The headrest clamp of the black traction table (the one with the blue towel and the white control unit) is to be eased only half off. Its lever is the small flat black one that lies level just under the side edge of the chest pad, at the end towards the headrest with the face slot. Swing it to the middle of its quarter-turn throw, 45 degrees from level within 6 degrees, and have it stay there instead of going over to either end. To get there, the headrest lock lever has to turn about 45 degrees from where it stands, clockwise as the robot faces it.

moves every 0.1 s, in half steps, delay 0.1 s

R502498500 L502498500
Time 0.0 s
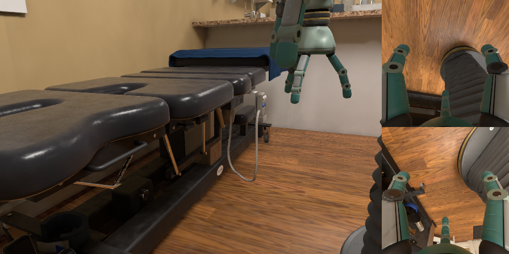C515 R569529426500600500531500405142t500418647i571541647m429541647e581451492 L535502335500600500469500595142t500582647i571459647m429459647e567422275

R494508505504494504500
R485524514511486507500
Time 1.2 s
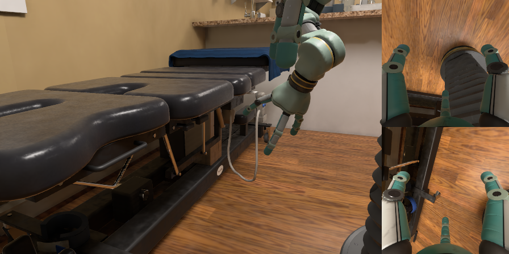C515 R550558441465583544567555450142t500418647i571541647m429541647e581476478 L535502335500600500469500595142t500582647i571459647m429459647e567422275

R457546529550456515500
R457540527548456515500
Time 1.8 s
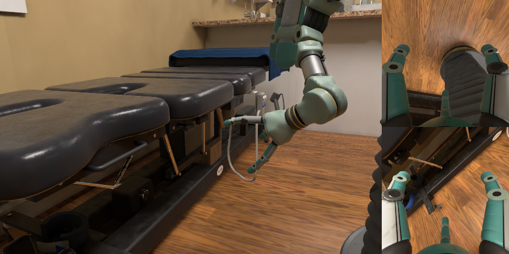C515 R537568450436554555568573507142t500418647i571541647m429541647e580486467 L535502335500600500469500595142t500582647i571459647m429459647e567422275

R462520524543456511500
R467514526540458512500
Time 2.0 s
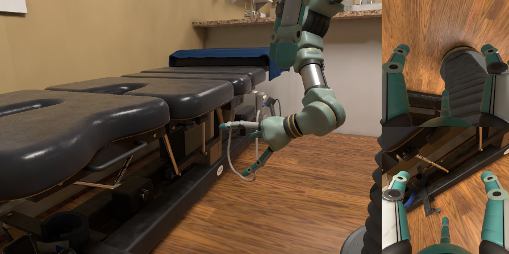C515 R533570452427544552563573527142t500418647i571541647m429541647e580488464 L535502335500600500469500595142t500582647i571459647m429459647e567422275

R470510521533466508500
R480506516525474507500
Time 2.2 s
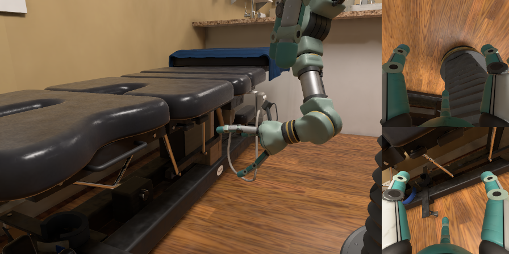C515 R530572454419535547556571543142t500418647i571541647m429541647e579490462 L535502335500600500469500595142t500582647i571459647m429459647e567422275

R487502509515484504500
hold
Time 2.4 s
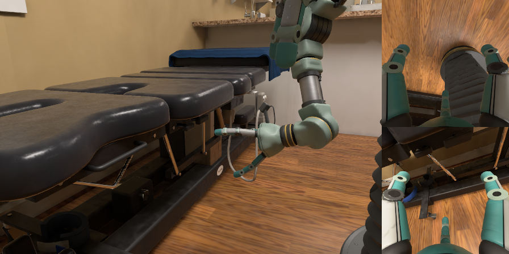C515 R528572455415530544551568552142t500418647i571541647m429541647e579491460 L535502335500600500469500595142t500582647i571459647m429459647e567422275

R500498500
hold
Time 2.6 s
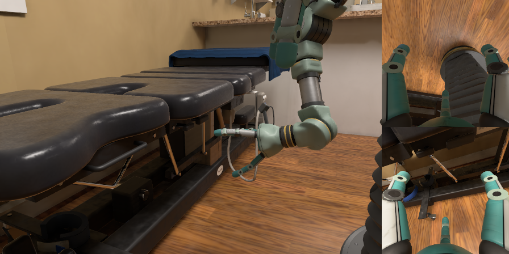C515 R527573456414529542550568554142t500418647i571541647m429541647e579491459 L535502335500600500469500595142t500582647i571459647m429459647e567422275

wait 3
R502494500
hold
R502494500
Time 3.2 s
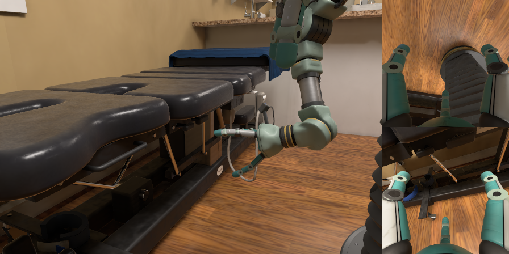C515 R527573456414529542550568554142t500418647i571541647m429541647e579491459 L535502335500600500469500595142t500582647i571459647m429459647e567422275

hold
hold
R479502512
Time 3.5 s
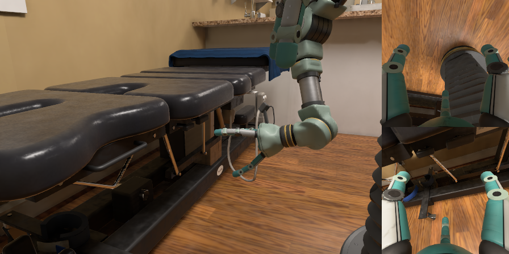C515 R527572456414529542550568554142t500418647i571541647m429541647e579491460 L535502335500600500469500595142t500582647i571459647m429459647e567422275

R455510527502502500500e474496481
R426516544
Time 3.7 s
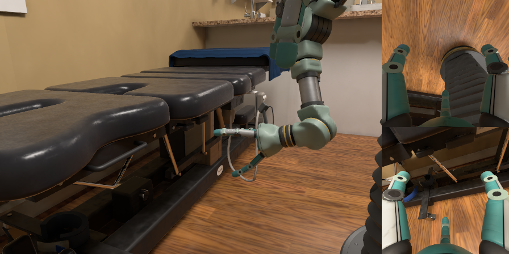C515 R526573457414529542550568554142t500418647i571541647m429541647e579491460 L535502335500600500469500595142t500582647i571459647m429459647e567422275

R415520549
R417518549
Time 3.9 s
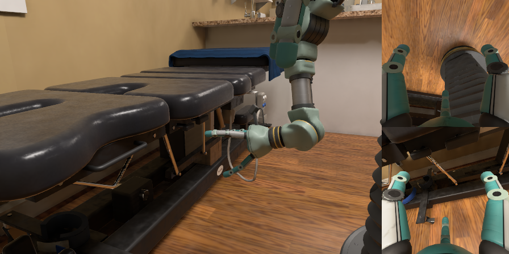C515 R519575461414529543550568554142t500418647i571541647m429541647e576491457 L535502335500600500469500595142t500582647i571459647m429459647e567422275

R426514542
R449506530500502498500
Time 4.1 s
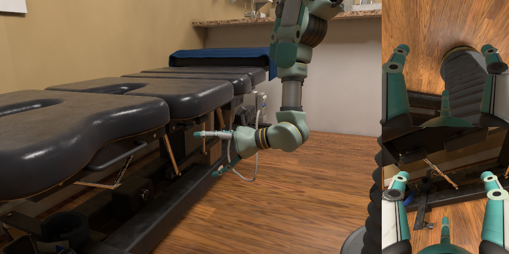C515 R512577465414529543550568554142t500418647i571541647m429541647e574491454 L535502335500600500469500595142t500582647i571459647m429459647e567422275

R468496518
R487490505
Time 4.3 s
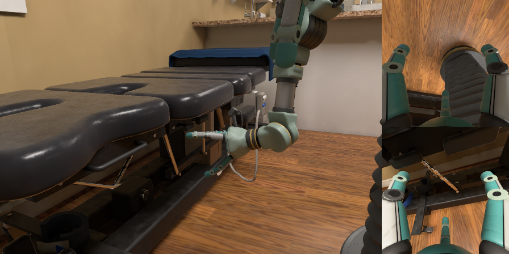C515 R507577468415529543550567554142t500418647i571541647m429541647e573492451 L535502335500600500469500595142t500582647i571459647m429459647e567422275

R494486501
R497484494
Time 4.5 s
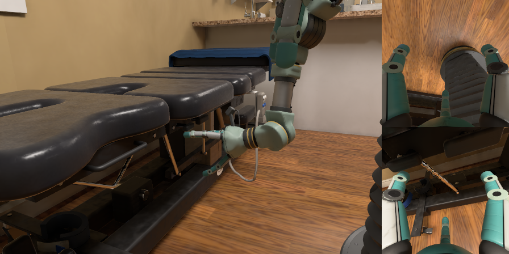C515 R506577468415529544551567554142t500418647i571541647m429541647e572492451 L535502335500600500469500595142t500582647i571459647m429459647e567422275

R497484494
R497484492
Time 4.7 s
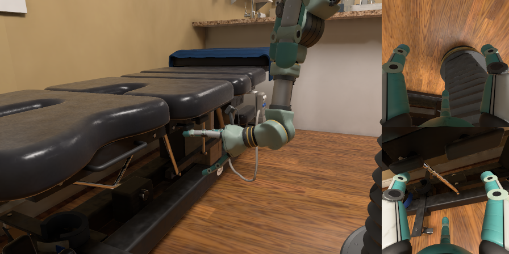C515 R506576468415530544551567554142t500419647i571541647m429541647e571491452 L535502335500600500469500595142t500582647i571459647m429459647e567422275

R497482494
R497480494t500496499
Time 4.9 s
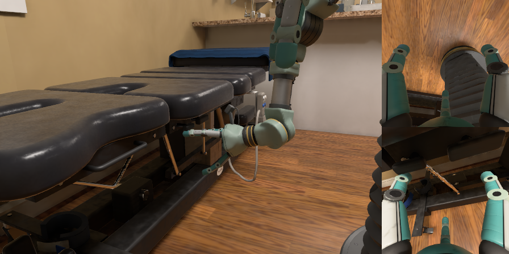C515 R505575467415530544551567554142t500422648i571541647m429541647e571490453 L535502335500600500469500595142t500582647i571459647m429459647e567422275

R498480496t500494498
R498482498t500493497
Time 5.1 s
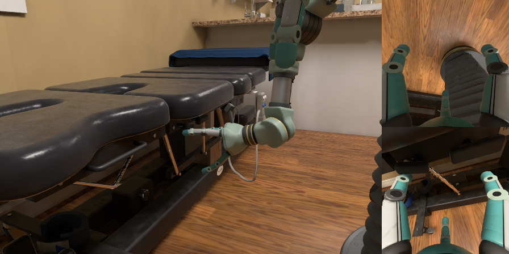C515 R505574467415530544551567554142t500421648i571541647m429541647e570489454 L535502335500600500469500595142t500582647i571459647m429459647e567422275

R500484498
R502486500t500495498
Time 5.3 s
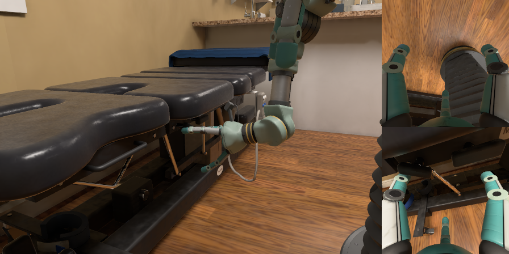C515 R505573467415529544551567554142t500419647i571541647m429541647e570488455 L535502335500600500469500595142t500582647i571459647m429459647e567422275

R502488500
R502490500
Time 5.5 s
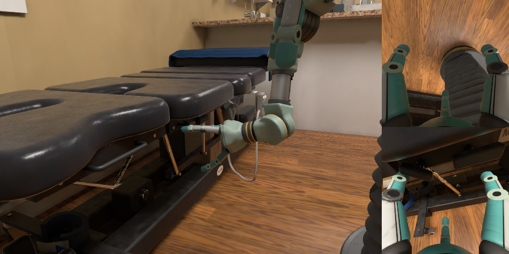C515 R505572467415530544551567554142t500417646i571541647m429541647e570487456 L535502335500600500469500595142t500582647i571459647m429459647e567422275

hold
Rt500499499
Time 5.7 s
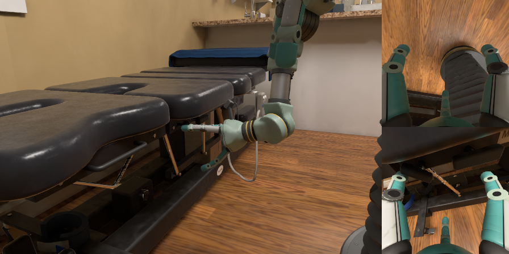C515 R505572467415530544551567554142t500416646i571541647m429541647e570487456 L535502335500600500469500595142t500582647i571459647m429459647e567422275

R502494500t500500499
hold
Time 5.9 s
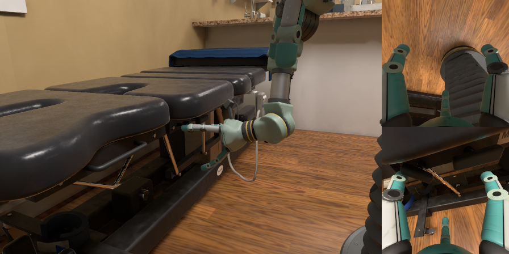C515 R505571467415529544551567554142t500416646i571541647m429541647e570487456 L535502335500600500469500595142t500582647i571459647m429459647e567422275

hold
Rt500499500
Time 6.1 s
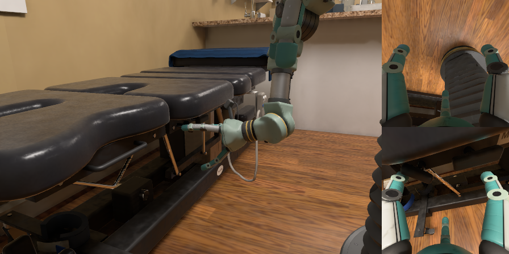C515 R505571467415530544551567554142t500417646i571541647m429541647e569487456 L535502335500600500469500595142t500582647i571459647m429459647e567422275

R502496498t500500501
R505500493
R511502487
R532504476t500501500
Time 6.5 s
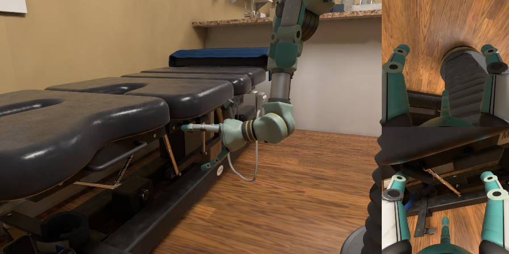C515 R505571467415529544551567554142t500417646i571541647m429541647e570487456 L535502335500600500469500595142t500582647i571459647m429459647e567422275

R556504464
R585502452e527516505
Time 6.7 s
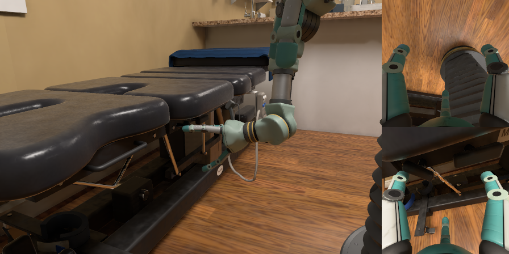C515 R506572465415529544551567554142t500417646i571541647m429541647e570488456 L535502335500600500469500595142t500582647i571459647m429459647e567422275

R603500447
R607496446
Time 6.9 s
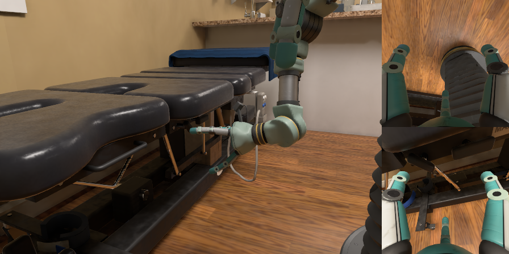C515 R513573461415530544551567554142t500418646i571541647m429541647e573489457 L535502335500600500469500595142t500582647i571459647m429459647e567422275

R601496451
R582494461
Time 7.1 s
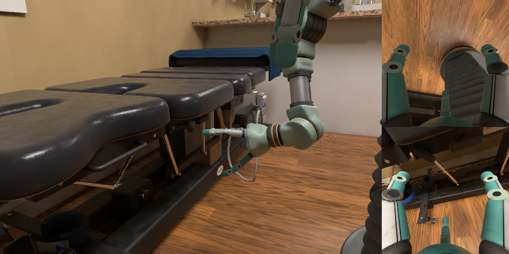C515 R522573456415530544551567554142t500418646i571541647m429541647e576490458 L535502335500600500469500595142t500582647i571459647m429459647e567422275

R561496471
R534494484
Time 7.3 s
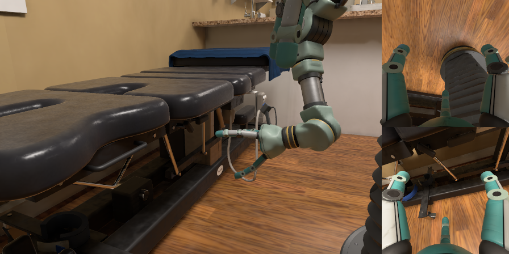C515 R530573453415530544551567554142t500418646i571541647m429541647e580492458 L535502335500600500469500595142t500582647i571459647m429459647e567422275

hold
hold
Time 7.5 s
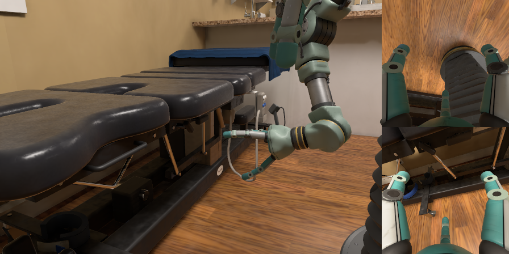C515 R534572451415530544551567554142t500418646i571541647m429541647e582493458 L535502335500600500469500595142t500582647i571459647m429459647e567422275

hold
hold
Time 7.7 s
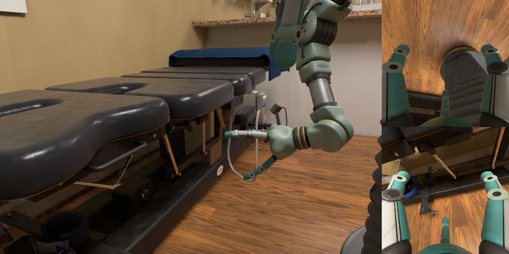C515 R534572451415530544551567554142t500418646i571541647m429541647e582493459 L535502335500600500469500595142t500582647i571459647m429459647e567422275

hold
hold
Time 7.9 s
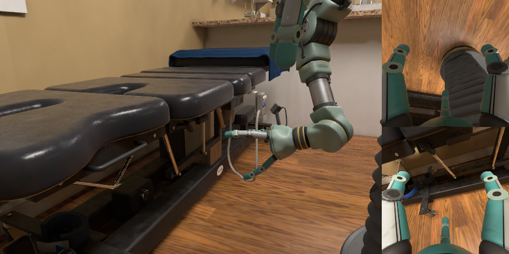C515 R534572451415529544551567554142t500418646i571541647m429541647e582493459 L535502335500600500469500595142t500582647i571459647m429459647e567422275

R502498498
hold
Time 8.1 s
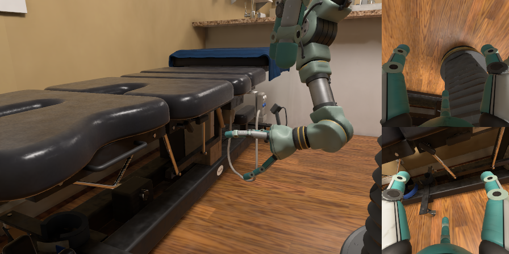C515 R534572451415529544551567554142t500418646i571541647m429541647e582493459 L535502335500600500469500595142t500582647i571459647m429459647e567422275

hold
hold
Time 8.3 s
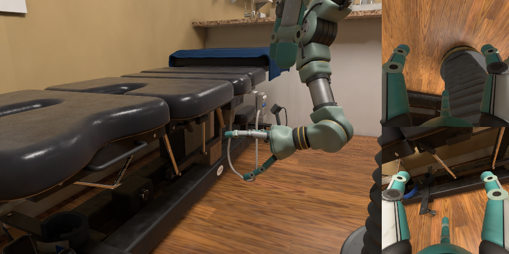C515 R534572450415529544551567554142t500418646i571541647m429541647e583493458 L535502335500600500469500595142t500582647i571459647m429459647e567422275

hold
hold
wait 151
done
